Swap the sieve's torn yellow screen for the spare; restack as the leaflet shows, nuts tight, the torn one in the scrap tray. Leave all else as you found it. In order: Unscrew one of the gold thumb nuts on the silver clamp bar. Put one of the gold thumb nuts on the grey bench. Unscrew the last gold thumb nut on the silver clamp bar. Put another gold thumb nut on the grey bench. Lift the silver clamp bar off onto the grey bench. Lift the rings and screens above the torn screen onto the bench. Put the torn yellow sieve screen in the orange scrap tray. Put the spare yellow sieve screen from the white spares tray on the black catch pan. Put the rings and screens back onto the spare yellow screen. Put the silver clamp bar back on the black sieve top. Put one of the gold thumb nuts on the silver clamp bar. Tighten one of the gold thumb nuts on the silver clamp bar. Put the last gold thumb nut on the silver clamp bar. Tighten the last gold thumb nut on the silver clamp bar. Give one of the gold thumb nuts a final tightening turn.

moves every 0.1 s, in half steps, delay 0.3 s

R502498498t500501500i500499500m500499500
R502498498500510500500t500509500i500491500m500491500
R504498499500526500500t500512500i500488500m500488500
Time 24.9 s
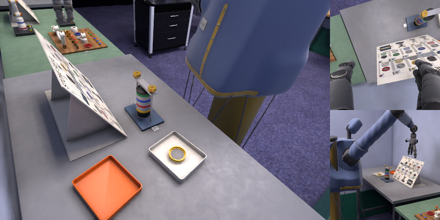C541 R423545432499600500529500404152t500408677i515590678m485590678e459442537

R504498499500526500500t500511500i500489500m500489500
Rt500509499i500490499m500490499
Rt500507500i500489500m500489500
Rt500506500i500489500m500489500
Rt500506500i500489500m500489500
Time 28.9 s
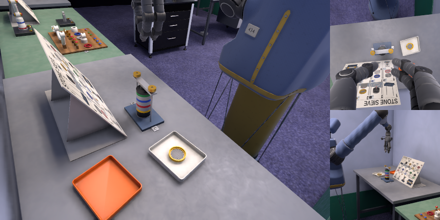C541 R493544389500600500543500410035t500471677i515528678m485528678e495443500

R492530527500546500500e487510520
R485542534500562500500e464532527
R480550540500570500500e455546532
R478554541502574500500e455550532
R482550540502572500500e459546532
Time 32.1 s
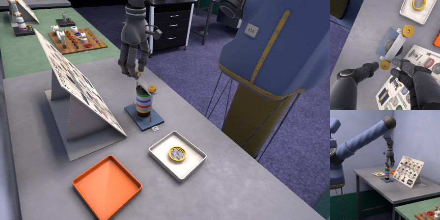C541 R485585405500600500455500411031t500473677i515526678m485526678e476466509

Rt500499500i500496500m500496500
Rt500499500i500496500m500496500
Ri500496500m500495500
Ri500496500m500495500
Ri500495500m500501500
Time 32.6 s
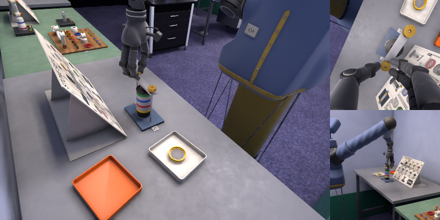C541 R485586405500600500455500411020t500478677i515520678m485520678e476466509

Rt500505499i500497499m500497499
Rt500516494i500490496m500489495
Rt500524490i500483493m500481493
R502496500500496500500t500522490i500483493m500482493
R502496500500484500500i500483493
R502496500500470500500t500524489i500480491m500481492
R502496500500454500500t500527487i500478490m500479491e504492501
R502496500500442500500t500530485i500475489m500477490
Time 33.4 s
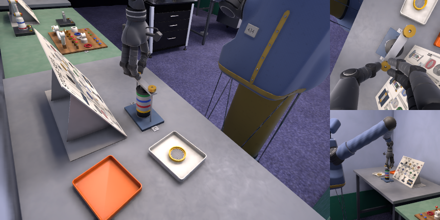C541 R485586405500600500456500410014t500480676i515516678m485516677e476466509

R502496498500438500500e506488499
R502496498500444500500
R502496500500466500500i500477489
hold
Rt500528487i500478490m500478491
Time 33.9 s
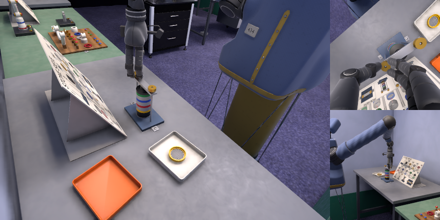C541 R485586405500600500498500400013t500480676i515515678m485515677e477464509

Rt500528486m500478490
R502496498500494500500
R502496498500468500500t500524489i500481492m500481492e505492497
R500496498500440500500t500522490i500483492m500483493
R500496498500420500500t500520491i500484493m500484493e511484495
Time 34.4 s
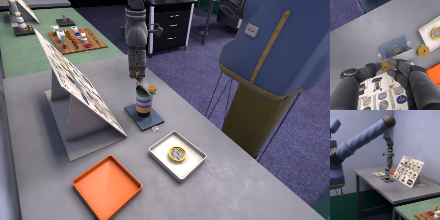C541 R485586405500600500513500401013t500480676i515515678m485516678e477463509

R500496498500408500500t500519492i500485494m500485494
R501496496498404502500t500518493i500486494m500486495e515482494
R501494496498402502500t500517493
R503494496498402500500m500487495e515480492
R503496496500404500500
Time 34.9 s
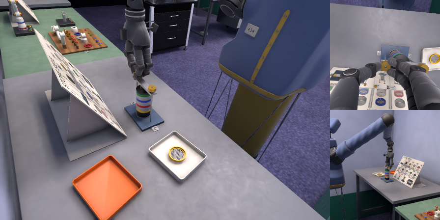C541 R485586405501600500566500425014t500480676i515515678m485516678e480459507

R503494494500404502500i500486495e518480490
R503494494498402502500t500516494e520478491
R505494495498402500500
R505494495498404500500e518480490
R505494497498402502500
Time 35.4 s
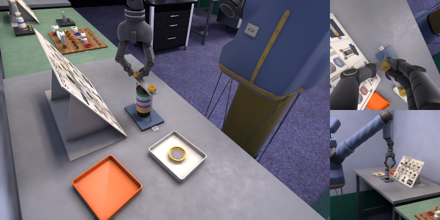C541 R485586404500600500600500507014t500480676i515516678m485516678e485453505

R505494497498402502500
R505494497500402500500e522478487
R507494497500404500500
R507494497498404500500e522478489
R507494497498404500500
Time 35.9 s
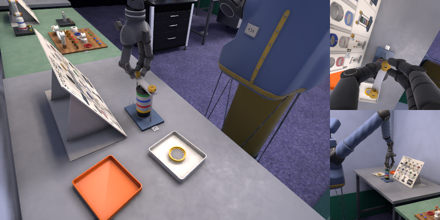C541 R485586404500600500554500584014t500480676i515516678m485516678e490447503

R506494499498404500500
R506492499498402500500e523480491
R506492499498402500500e528478488
R506492499498402500500e526480488
R504494501498404500500e522482489
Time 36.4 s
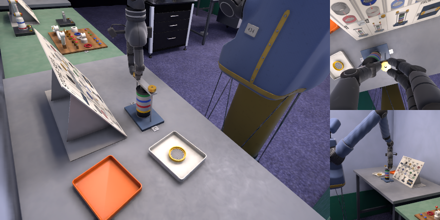C541 R485586404500600501465500594014t500480676i515516678m485516678e497441499

R504492501498406500500
R504492501498410500500
R504494501500422500500e485510508
R504494501500436500500t500512495i500489495m500489496e454536524
R502494500500462500500t500505498i500496498m500496498e454536526
